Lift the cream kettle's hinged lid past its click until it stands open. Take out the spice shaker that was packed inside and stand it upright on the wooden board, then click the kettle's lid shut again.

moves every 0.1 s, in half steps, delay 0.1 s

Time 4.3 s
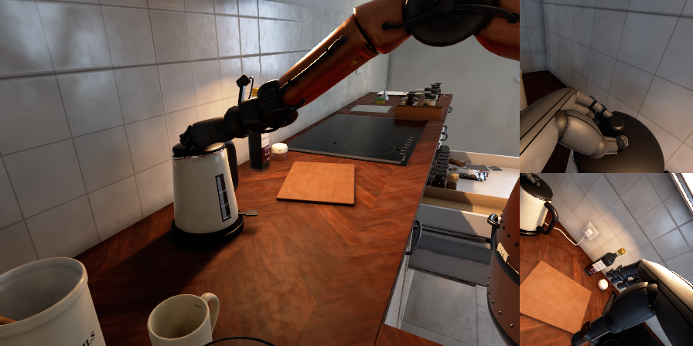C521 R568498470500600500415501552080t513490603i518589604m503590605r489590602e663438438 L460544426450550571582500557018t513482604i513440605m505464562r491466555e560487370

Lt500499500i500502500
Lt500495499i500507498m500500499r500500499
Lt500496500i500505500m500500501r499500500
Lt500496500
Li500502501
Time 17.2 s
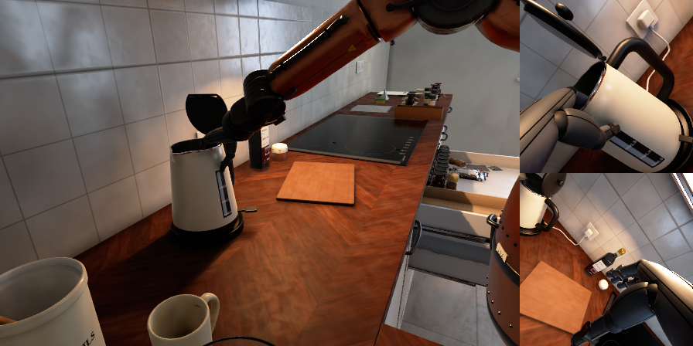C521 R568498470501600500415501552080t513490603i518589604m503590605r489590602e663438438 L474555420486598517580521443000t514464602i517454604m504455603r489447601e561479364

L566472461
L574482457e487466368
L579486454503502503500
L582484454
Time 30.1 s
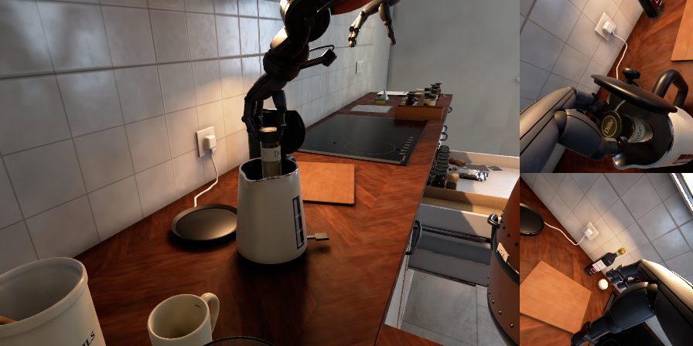C521 R568498470501600500415501552080t513490603i518589604m503590605r489590602e663438438 L502530405506599490574489433033t513484604i518438605m503438605r489445602e587457375

L564444482e564448482
L589476477e574446476
L601500487e577452475
L600516507e571464486
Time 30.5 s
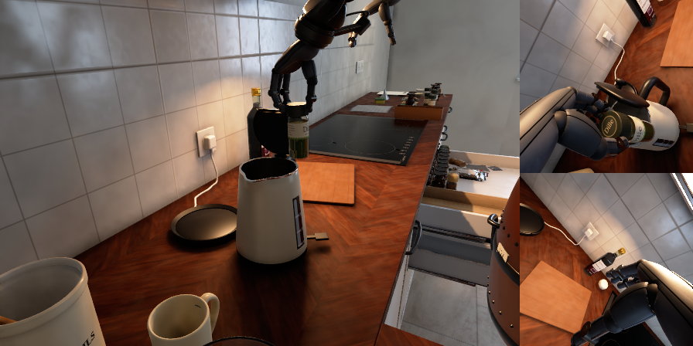C521 R569498470501600500415501552080t513490603i518589604m503590605r489590602e663439438 L520524401506599490574489433033t513484604i518438605m503438605r489445602e603446370

L585528536e556484507
L562538564e537508533
L538546583e520528555
L519548593e505542566
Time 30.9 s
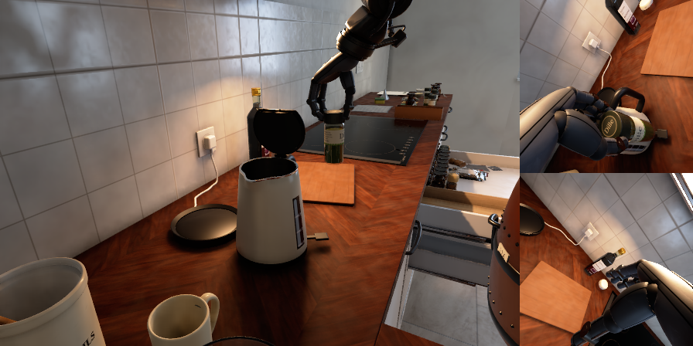C521 R568498470501600500415501552080t513490603i518589604m503590605r489590602e663438438 L535532414506599490574489433033t513484604i518438605m503438605r489445602e611446376

L502548595e495552569
L495546594e490560569
L491546596e490566566
L491546596e488572562
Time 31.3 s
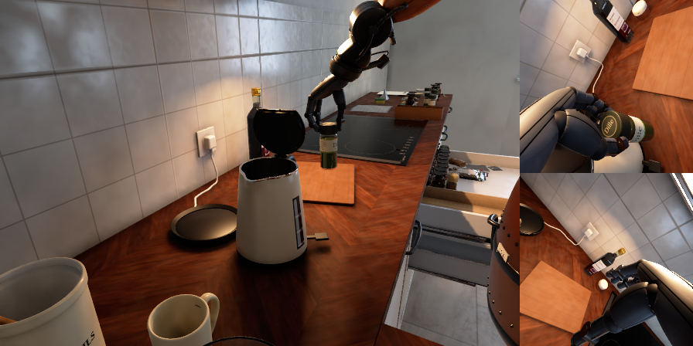C521 R568498470500600500415501552080t513490603i518589604m503590605r489590602e663438438 L534542435506599489574488433033t513484604i518438605m503438605r489445602e610460392

L489546595e487578557
L491546596e487582551
L498548594e488584547
L505550592e490586538
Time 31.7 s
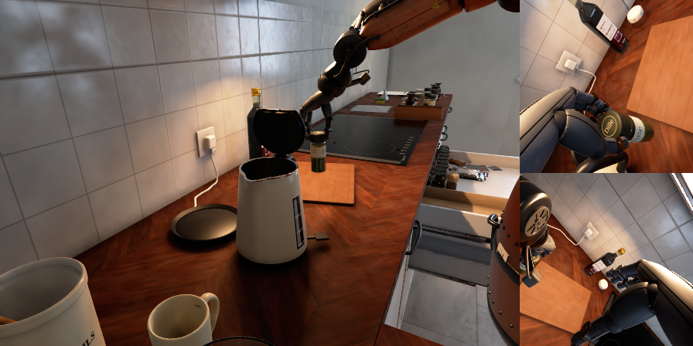C521 R568498470500600500415501552080t513490603i518589604m503590605r489590602e663438438 L533553457506599489574488433033t513484604i518438605m503438605r489445602e607478404

L514550581e493580531
L521552559
L518550535
L509550515
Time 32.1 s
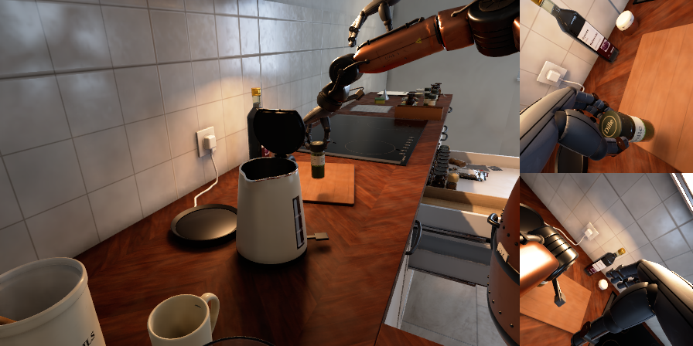C521 R568498470500600500415501552080t513490603i518589604m503590605r489590602e663438438 L536565470506599489574488433033t513484604i518438605m503438605r489445602e606493409

L502540504
L500526500
L500512500
hold
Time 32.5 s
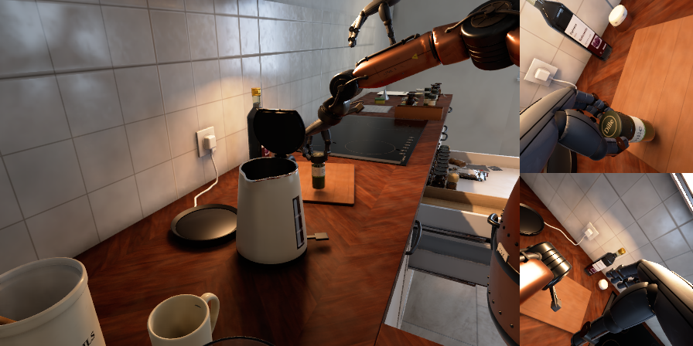C521 R568498470501600500415501552080t513490603i518589604m503590605r489590602e663438438 L536572471506599490574488433033t513484604i518438605m503438605r489445602e605497410

hold
hold
L498502499
L500504500
L501506498
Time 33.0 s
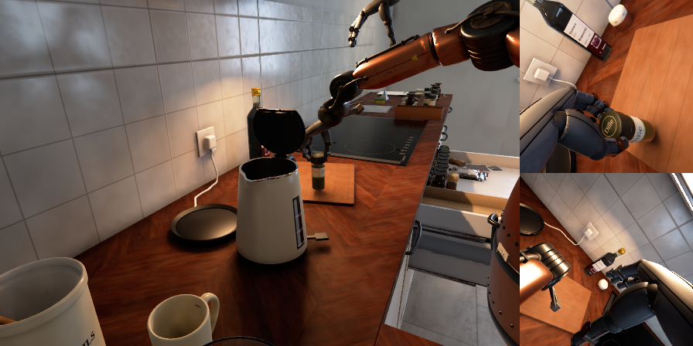C521 R568498470500600500415501552080t513490603i518589604m503590605r489590602e663438438 L536572471506599490574488433033t513484604i518438605m503438605r489445602e604498410

L501508498
L500508500
L500508500
L500506500
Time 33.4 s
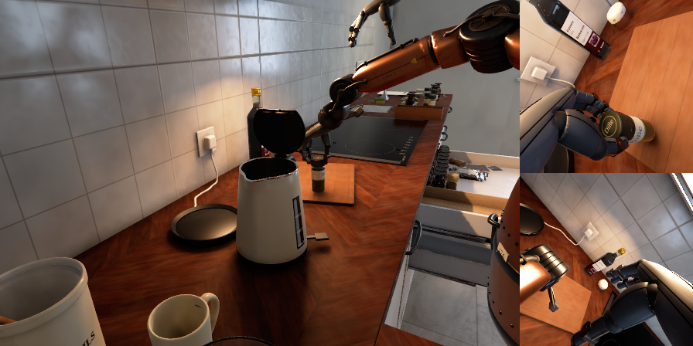C521 R568498470500600500415501552080t513490603i518589604m503590605r489590602e663438438 L536574471506599490574488433033t513484604i518438605m503438605r489445602e604499410

L501506498
L501498498
hold
hold
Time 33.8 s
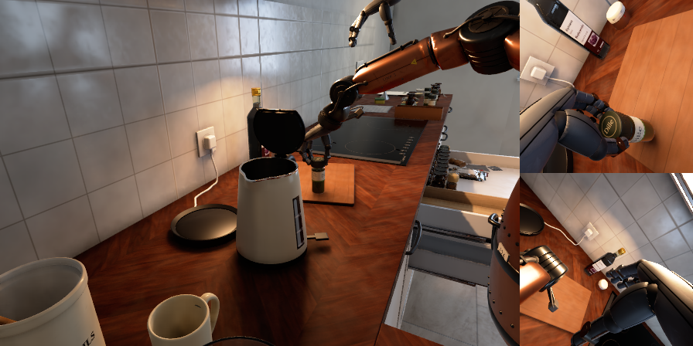C521 R568498470500600500415501552080t513490603i518589604m503590605r489590602e663438438 L536575471506599490574488433033t513484604i518438605m503439605r489445602e604499410

hold
hold
hold
Lt501491498i499506499m500503499
Lt500499500i500500501m500501500
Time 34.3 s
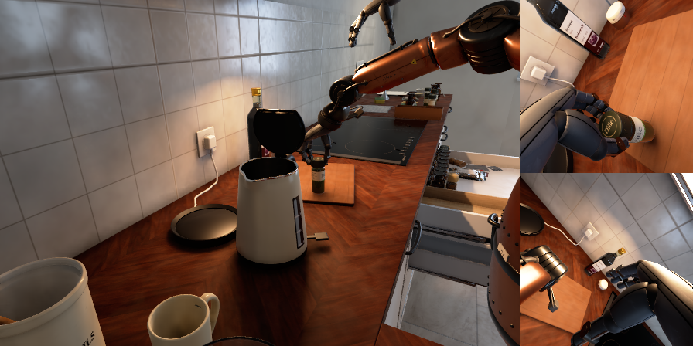C521 R568498470500600500415501552080t513490603i518589604m503590605r489590602e663438438 L536575471506599490574488433034t513485604i518438605m503439605r489445602e604499410

Lt500502500i500498500m500498500r500498500
Lt500504500i500496500m500496500r500495500
L500500500t500509500i500490500m500490500r500486500
Li500491500m500491500
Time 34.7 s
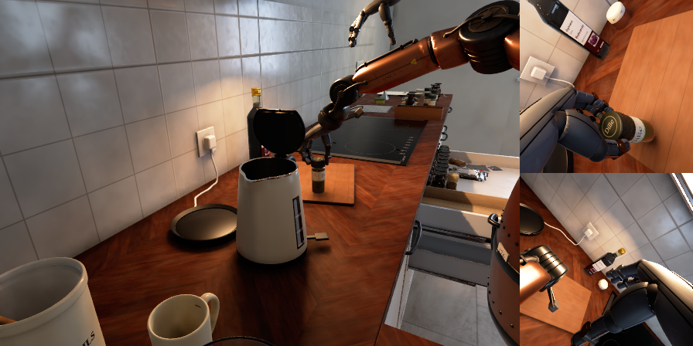C521 R568498470500600500415501552080t513490603i518589604m503590605r489590602e663438438 L536575471506599490574489433044t513490604i518433606m503433605r489438602e604499410

Lt500505500r500489500
Lt500501500i499499500r500494500
hold
hold
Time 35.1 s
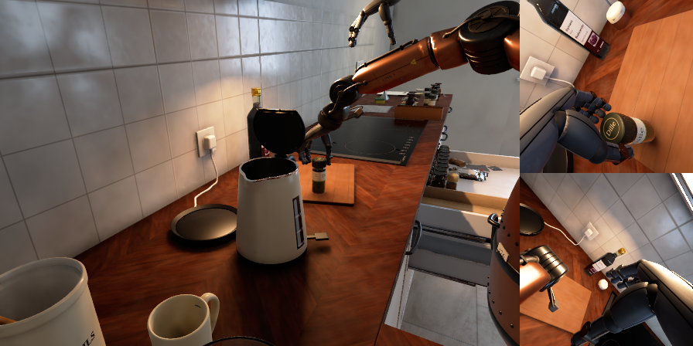C521 R568498470500600500415501552080t513490603i518589604m503590605r489590602e663438438 L536575471506599490574489433054t513494604i518428606m503428605r489427602e604499410

L500492500
L500482500
L501468493
L499454479500500503500
L497450453502496504500
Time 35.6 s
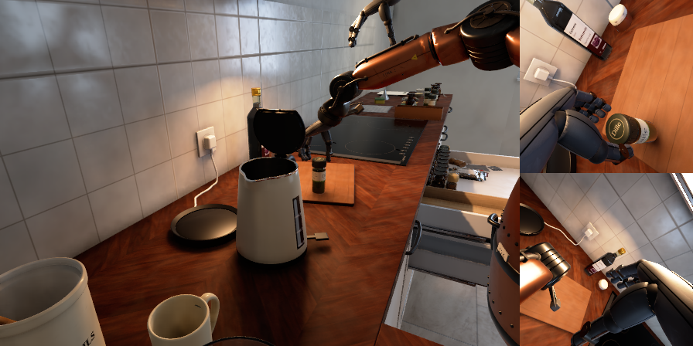C521 R568498470501600500415501552080t513490603i518589604m503590605r489590602e663438438 L536570470506599490574489433054t513494604i517428606m503428605r489427602e606493409

L494460422505494504500
L495472402506494505500
L498478398505494507500e497408451
L503480396503494505500t500488500i500510499m500512500r500512500e484410438
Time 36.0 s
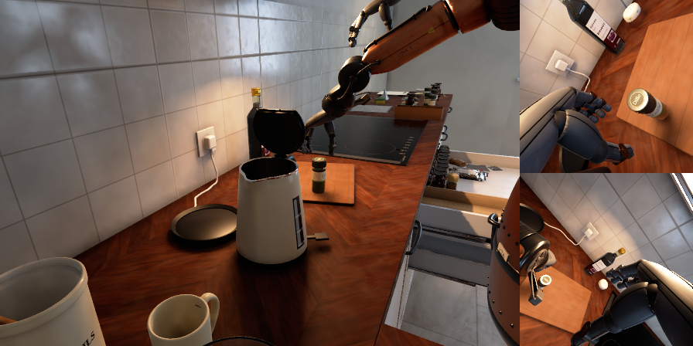C521 R568498470500600500415501552080t513490603i518589604m503590605r489590602e663438438 L535562453502600494577495436054t513494604i517428606m503428605r489427602e607473401

L505480396505494504500
L505480396505492504500t500498500i501500500m500501500r500505500
L505482396503492505500t500494499i500502500m501500500r500503500
L504480397505492507500t500497500i500504500m500502500
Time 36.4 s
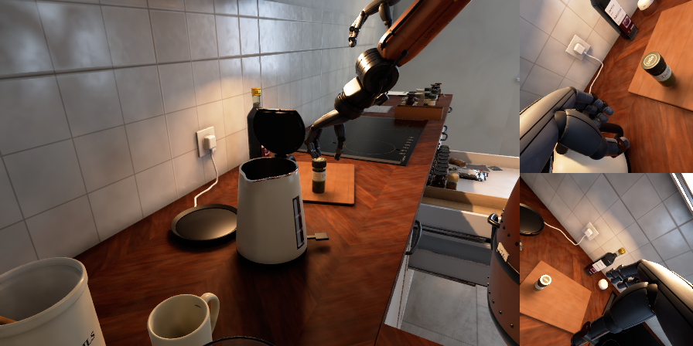C521 R568498470500600500415501552080t513490603i518589604m503590605r489590602e663438438 L536557430498600498580500440039t513486605i518434605m503435605r489437602e595454378

L498476398506492508500t500496500i500504500m500503500
L489474403506492508500t501490498i500506499m500505499
L475472407506490508500t500498500i500501500m500501500
L455472422506490508500t500493499i500505500m500502500
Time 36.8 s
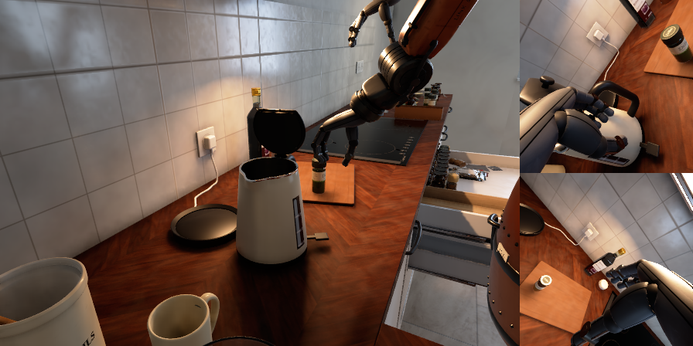C521 R568498470500600500415501552080t513490603i518589604m503590605r489590602e663438438 L534552408492600502584508446025t513478604i518440605m504439605r489439602e586447352

L432472444508490509500t499505501i500499501m500500501
L426474468508490506500
L432480485505492504500i500498500
L451486496502496504500t500502500
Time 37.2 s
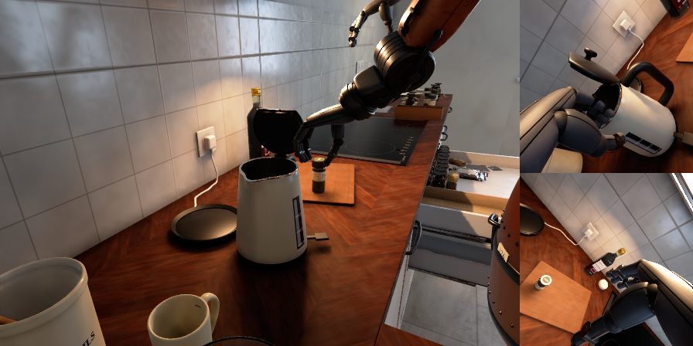C521 R568498470500600500415501552080t513490603i518589604m503590605r489590602e663438438 L520546397486599507587516453028t512481604i518440606m504440605r489439602e583447345

L474492500
L489496501502500501500
hold
hold
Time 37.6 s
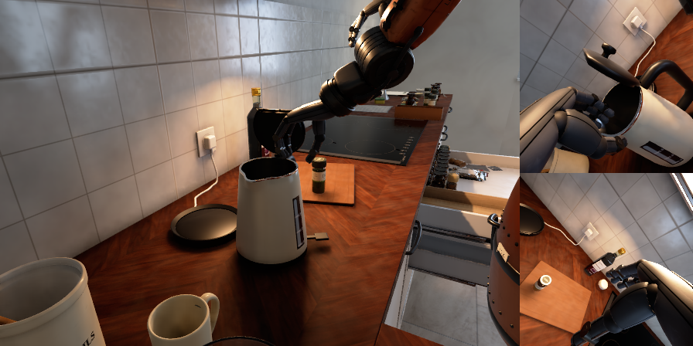C521 R568498470500600500415501552080t513490603i518589604m503590605r489590602e663438438 L514544397484598508587518454030t512482604i518440605m504440606r489439602e581448345

hold
hold
hold
L498510499t501496500i500502500m500502500r500503500
L497524500t501486497i500508498m500505498
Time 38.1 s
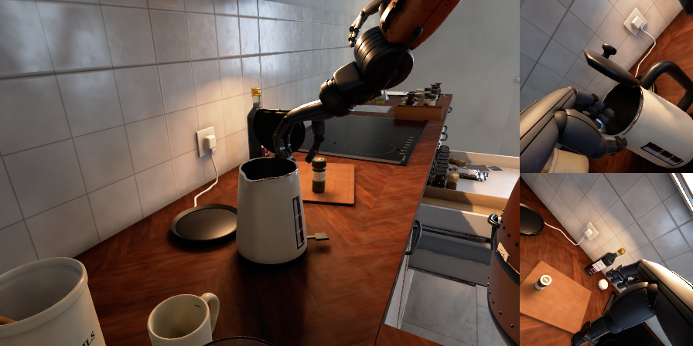C521 R568498470500600500415501552080t513490603i518589604m503590605r489590602e663438438 L514545397484598508587518454028t512481604i518440605m504440606r489440602e581448345

L496542502t501494499i500503499m500502499
L496554502t501486496i500508498m500505499
L497552500t499506502i500497501m500499501
L500548500t499508502
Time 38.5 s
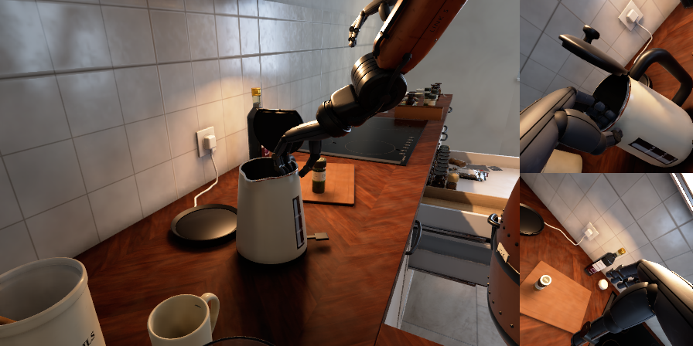C521 R568498470500600500415501552080t513490603i518589604m503590605r489590602e663438438 L513556397484598508587518454012t513470602i518447604m504444604r489441602e574455346

L501546498
L501542498
L500532500
L500518500
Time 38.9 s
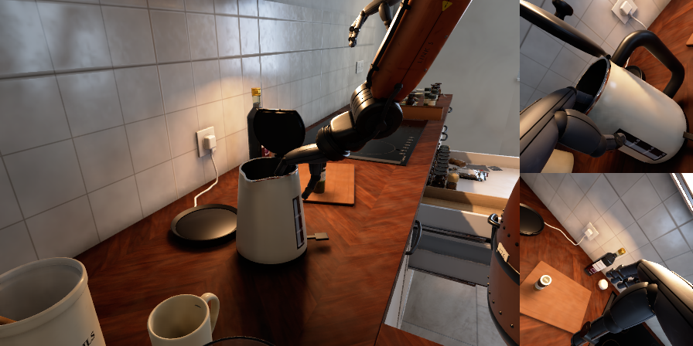C521 R568498470500600500415501552080t513490603i518589604m503590605r489590602e663438438 L513565397484598508587518454024t512479604i518442605m504442605r489442602e568461347

L500508500
L501502498
hold
Lt500495500i500504500m500505500r500501500
hold
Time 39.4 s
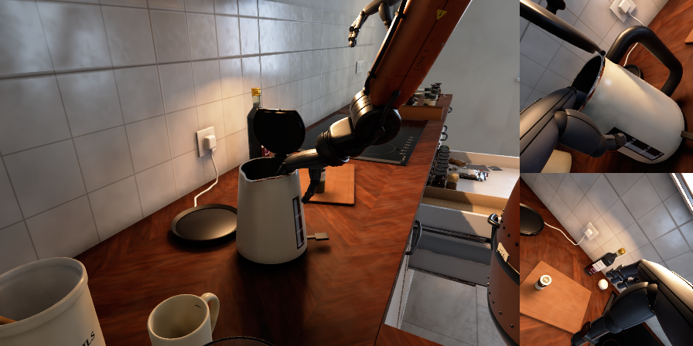C521 R568498470500600500415501552080t513490603i518589604m503590605r489590602e663438438 L513566397484598508587518454024t512479604i518442605m504442605r489442602e567461347

Lt500495500i500504500m500505500
Lt500496500i500504500m500505500
Lt500496500i500504500m500505500
Lt500496500i500504500m500505500
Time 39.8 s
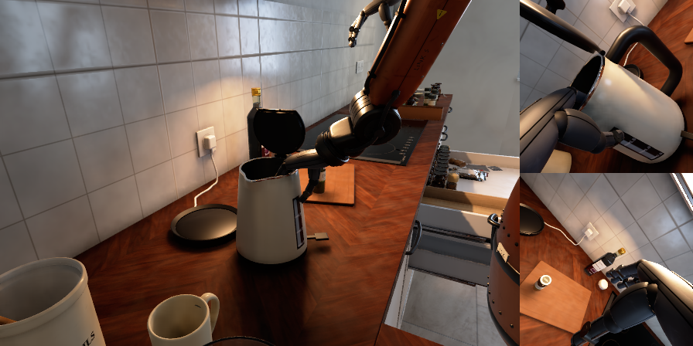C521 R568498470500600500415501552080t513490603i518589604m503590605r489590602e663438438 L513566397484598508587518454012t512473604i518448605m504449605r489442602e567461347

Lt500496500i500504500m500505500
Lt500496500i500504500m500505500
Lt500496500i500505500m500505500
Lt500498500i500505500m500500499
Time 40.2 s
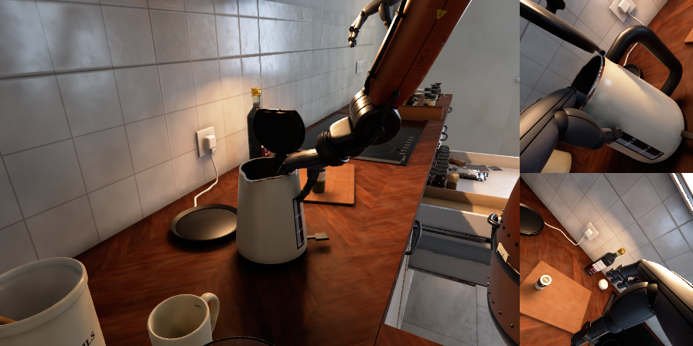C521 R568498470500600500415501552080t513490603i518589604m503590605r489590602e663438438 L513566397484598508587518454003t512469605i518453605m504454606r489442602e567461347

Lt500501500i500505500
Lt502484494i499507497m500506497r500503499
Lt504470484i499514492m500511495r500505499
Lt506461474i498520487m501514493r500506498
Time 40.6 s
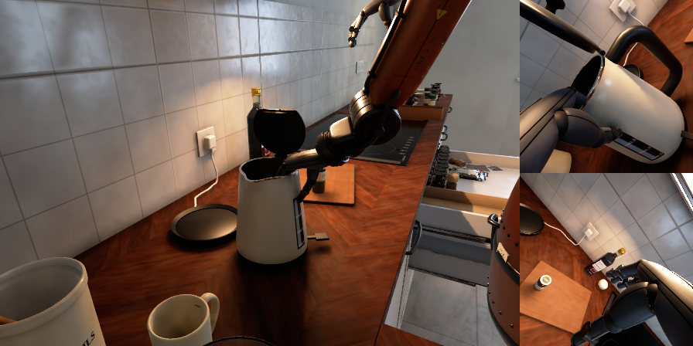C521 R568498470501600500415501552080t513490603i518589604m503590605r489590602e663438438 L513566397484598508587517454000t513467604i517456605m503455605r489444602e567461347

Lt506463476
hold
Lm502514492r501502500
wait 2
L500486500503502503500
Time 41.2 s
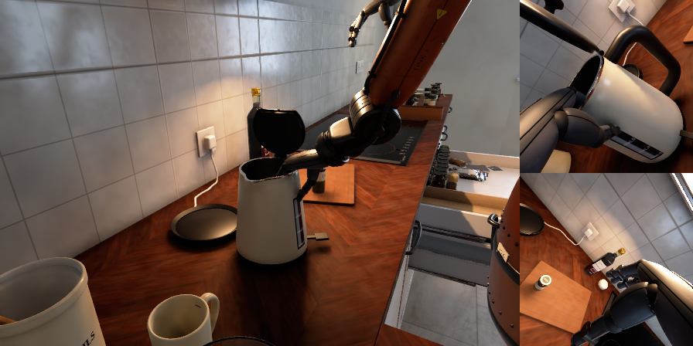C521 R568498470500600500415501552080t513490603i518589604m503590605r489590602e663438438 L513566397485599507587517454000t512466604i518456605m503456605r490446601e567461347

L500474500506504502500
L498454499510506503500
L500438500512508505500
L495430503512510507500
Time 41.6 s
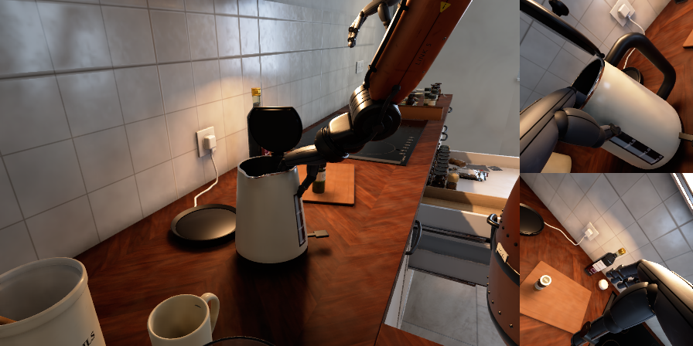C521 R568498470501600500415501552080t513490603i518589604m503590605r489590602e663438438 L513561397485598511585519451000t513466604i518456605m503457605r490448601e570458341

L487438510513510506500
L460460524509508505500
L437482539506506502500
L427492548
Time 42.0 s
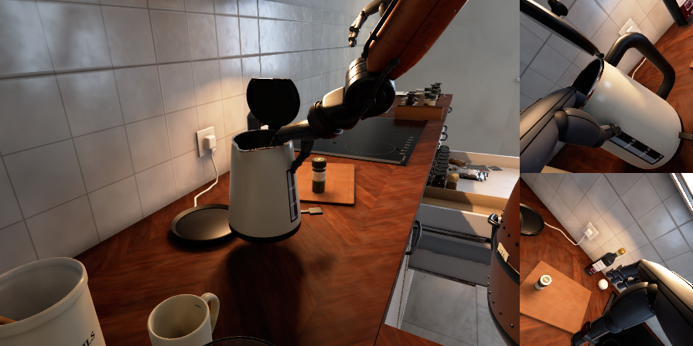C521 R568498470500600500415501552080t513490603i518589604m503590605r489590602e663438438 L507551401484597518581523446000t513466604i518456604m504457605r490448601e569458340

L421494549505502504500
L421494549503504505500
L421494549505504504500
L422494547505502504500
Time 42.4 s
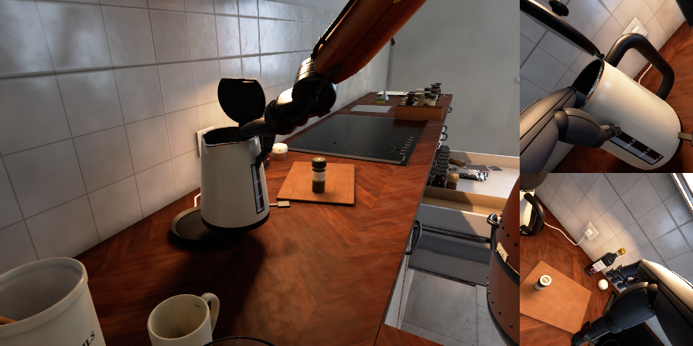C521 R568498470501600500415501552080t513490603i518589604m503590605r489590602e663438438 L489552412485597518580523444000t513466604i518456605m504458605r490448601e562469350

L426496546505502504500
L445502535505502504500
L464510522
L484510510
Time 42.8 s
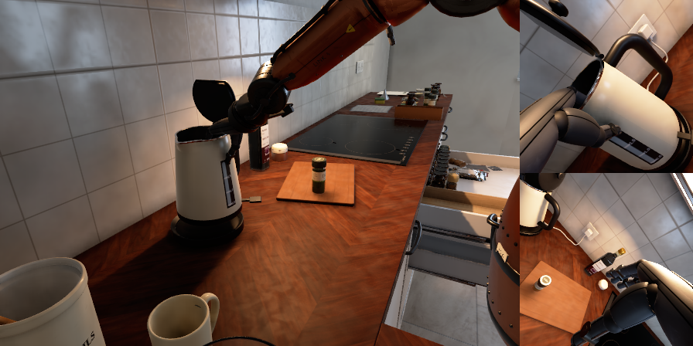C521 R568498470501600500415501552080t513490603i518589604m503590605r489590602e663438438 L475554421485597518579523442000t513466604i518456605m504458605r490448601e557482358

L496504502
hold
L503492500505500504500
hold
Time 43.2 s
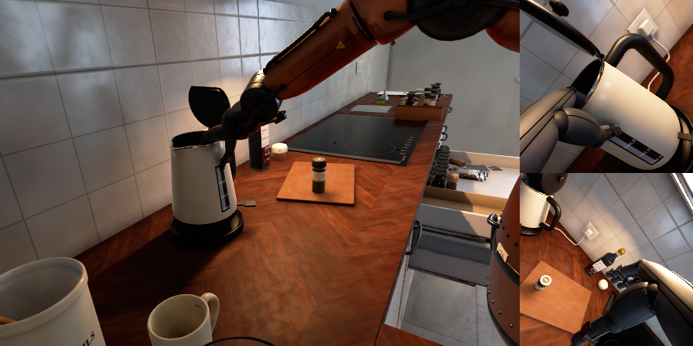C521 R568498470501600500415501552080t513490603i518589604m503590605r489590602e663438438 L473556422485597519579523443000t513466604i518456605m504458605r490448601e557484358

L501492498505500504500
hold
L501492498505500504500
hold
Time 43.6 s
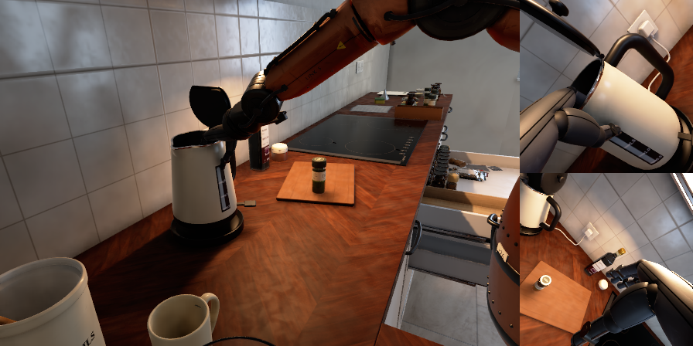C521 R568498470501600500415501552080t513490603i518589604m503590605r489590602e663438438 L473556422484597519578524443000t513466604i518456605m504458605r490448601e556484358

hold
hold
Lt506463475r499500501
hold
L503490500
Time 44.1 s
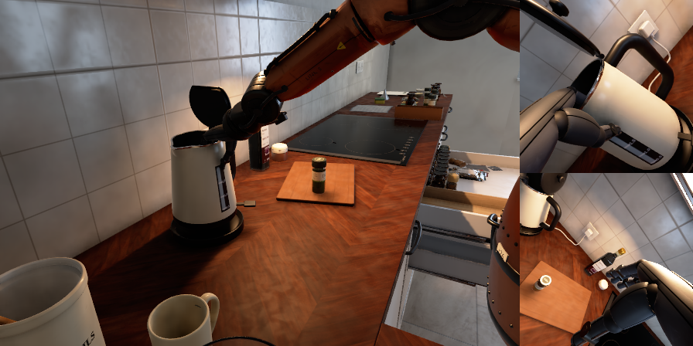C521 R568498470501600500415501552080t513490603i518589604m503590605r489590602e663438438 L473556421484597520578524443000t513466604i518456605m504458605r490448602e556484358

Lt505464476r500502500
hold
L502492501
hold
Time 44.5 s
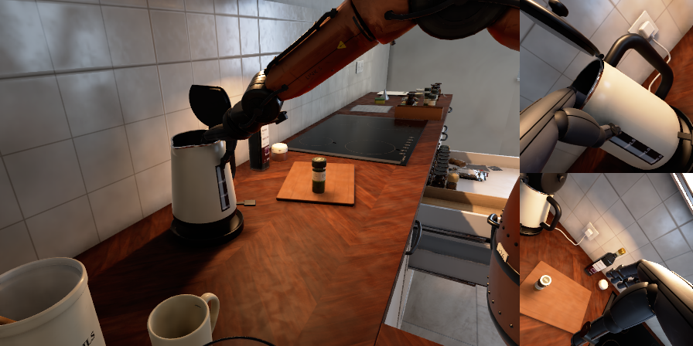C521 R568498470501600500415501552080t513490603i518589604m503590605r489590602e663438438 L474556422484597520578524443000t513466604i518456605m504458605r490449602e556484358

L503494500503502503500r500502500
L501496498502504501500
L500498497500504500500
L500500500500504500500
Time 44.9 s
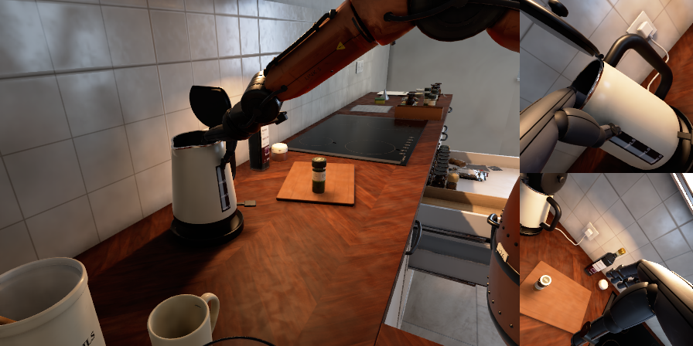C521 R568498470501600500415501552080t513490603i518589604m503590605r489590602e663438438 L473556422485597519577523441000t513466604i518456605m504458605r490450602e556485358

L502502501500504500500
L502502501
L501502498
L501500498
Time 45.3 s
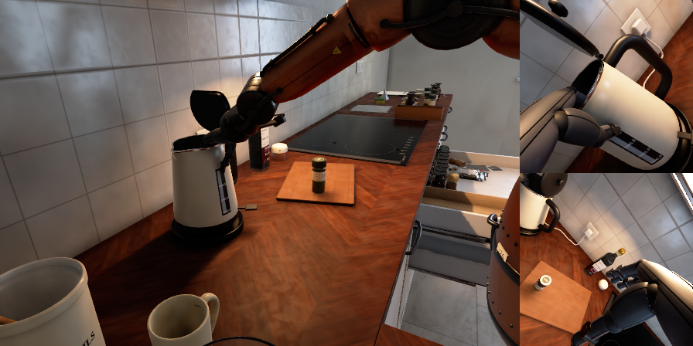C521 R568498470501600500415501552080t513490603i518589604m503590605r489590602e663438438 L473559422487598517576521439000t513466604i518456605m504458605r490450602e555487358

L501502498
L503504500
L503502500
L501502498
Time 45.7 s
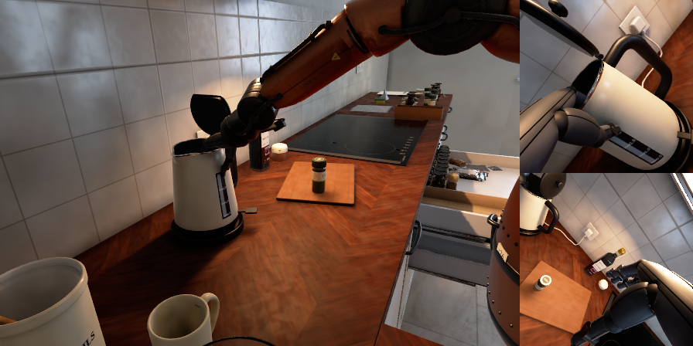C521 R568498470501600500415501552080t513490603i518589604m503590605r489590602e663438438 L473561422487598517576521439000t513466604i518456605m504458605r490450602e555488358

L501504498
L500502500
L501506498m501512492r500502500
L501494498
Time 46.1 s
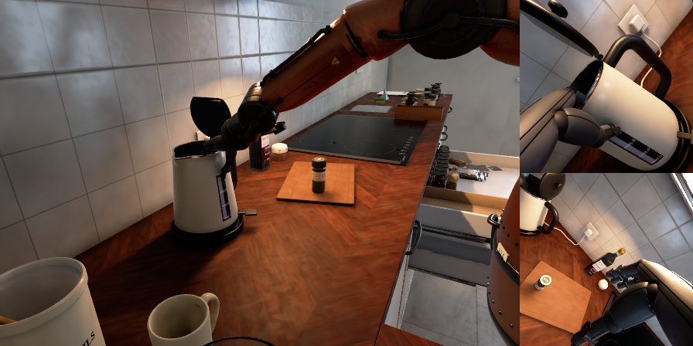C521 R568498470500600500415501552080t513490603i518589604m503590605r489590602e663438438 L473562422487598517576521439000t513466604i518456605m504458605r490450602e555489358

hold
hold
hold
hold
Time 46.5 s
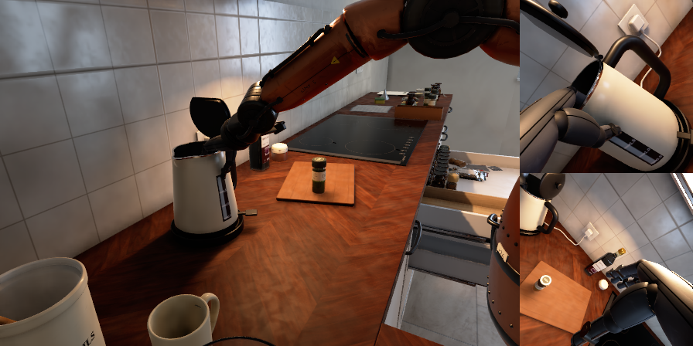C521 R568498470501600500415501552080t513490603i518589604m503590605r489590602e663438438 L473562421487598517576521439000t513466604i518456605m503458604r489451602e555489358

hold
L500496500
L502504501500500500500t502471484i499515492m501509495r500502500
Lt500489496i499505498m500503498r500501500
Lt500501500i501499500m500499500r500499500
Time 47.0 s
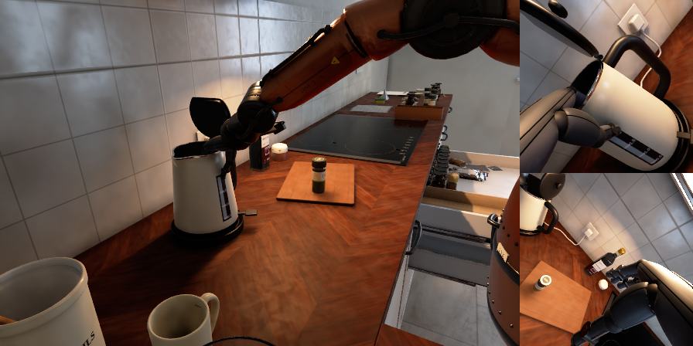C521 R568498470500600500415501552080t513490603i518589604m503590605r489590602e663438438 L473562421488598516577520439000t513466604i516456605m504458604r489451603e555489359

Lt500503500i501497500m500497500r500496500
Lt500504500i501495500m500495500r500495500
Lt500510500i500488500m500488500r500492499
Lt500510500i500487500r501492499
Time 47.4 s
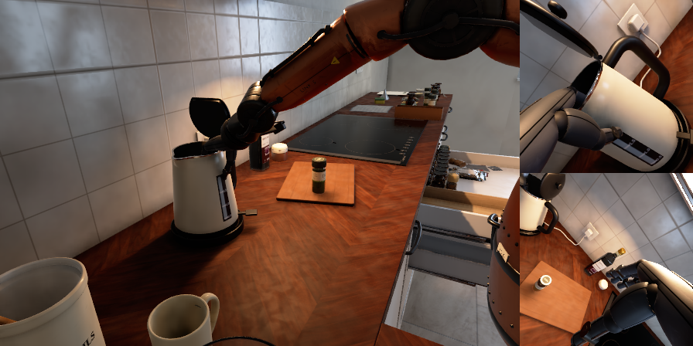C521 R568498470500600500415501552080t513490603i518589604m503590605r489590602e663438438 L473562422487598517577520439006t513471604i518451605m503453604r489447602e555489359

Lt500506500i500489500m500493501r500490499
Lt500501500i500499501r500496500
Li500503500r500501501
L500496500t500500501i500503500m500499500r500504501
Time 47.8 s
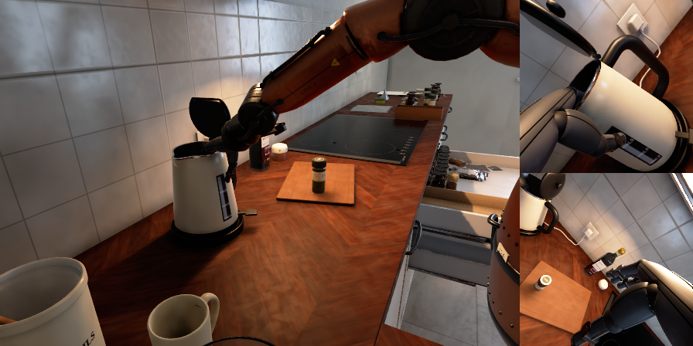C521 R568498470500600500415501552080t513490603i518589604m503590605r489590602e663438438 L474563422487598517576521439023t513478604i518441605m503444605r490438602e555489359

L499486502t500501500m500499500
L497472500t500506500i500495500m500493500r500496500
L497452500t500513500i500488500m500487500r500489500
L499432502502500501500t500511500r500489500
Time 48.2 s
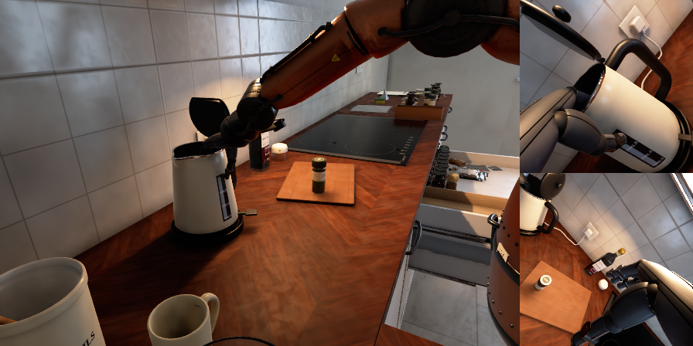C521 R568498470501600500415501552080t513490603i518589604m503590605r489590602e663438438 L473558422487598517576521439029t513481605i518440605m503440605r490439602e556486359

L503420503
L506424502501496506500
L513440506504490517500
L522460508508486525500
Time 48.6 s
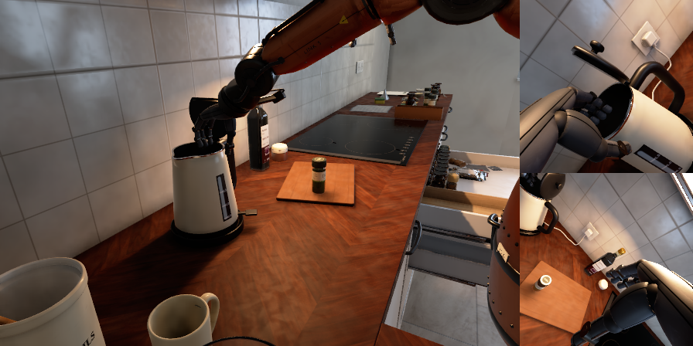C521 R568498470501600500415501552080t513490603i518589604m503590605r489590602e663438438 L474542422482597518577525441047t513490605i518431605m503431605r490430602e561475359

L529470506510484529500
L529474503509482530500
L527476502509482530500
L524478502510482529500
